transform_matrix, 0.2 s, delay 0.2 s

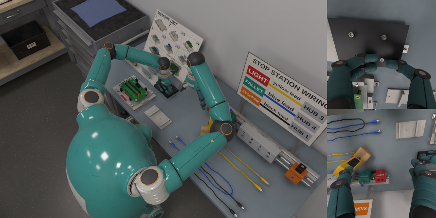R 439 18 260, 0 0 -100, 0 100 0, 126, tips 0 -75 146, 12 74 147, -12 74 147. L 481 301 15, 0 0 -100, 7 -100 0, 16, tips 0 17 129, 12 -16 131, -12 -16 130. Base. Camera -109 -533 1206, 34 50 -80, 79 -61 -4
right matrix: -1.000 0.002 -0.001 0.439 0.002 1.000 0.003 0.018 0.001 0.003 -1.000 0.260; gripper: 0.126; thumb: 0.000 -0.075 0.146; index: 0.012 0.074 0.147; middle: -0.012 0.074 0.147
left matrix: 0.998 0.069 0.002 0.481 0.069 -0.998 0.000 0.301 0.002 0.000 -1.000 0.015; gripper: 0.016; thumb: 0.000 0.017 0.129; index: 0.012 -0.016 0.131; middle: -0.012 -0.016 0.130
base: 0.000 0.000 0.000

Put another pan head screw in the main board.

left matrix: 0.998 0.069 0.002 0.480 0.069 -0.998 0.001 0.302 0.002 -0.001 -1.000 0.014; gripper: 0.005; thumb: 0.000 0.011 0.129; index: 0.012 -0.011 0.131; middle: -0.012 -0.011 0.130
